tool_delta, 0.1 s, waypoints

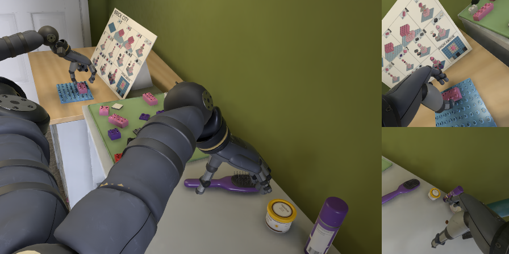R 113 441 466, 0 100 0, 96 0 28, 96, tips 15 -12 123, 21 106 124, 4 106 125, -13 107 122, -28 104 102. L -394 635 1234, 0 100 0, -86 0 -52, 48, tips 15 -15 125, 24 -79 126, 6 -78 126, -10 -41 63, -21 -39 57. Base. Camera 1492, 5 56 83, 100 -9 0

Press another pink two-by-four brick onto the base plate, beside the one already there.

R500501500 L542486464500500475526t500513500i500488500m500487500r500500503l500500503 B500500500
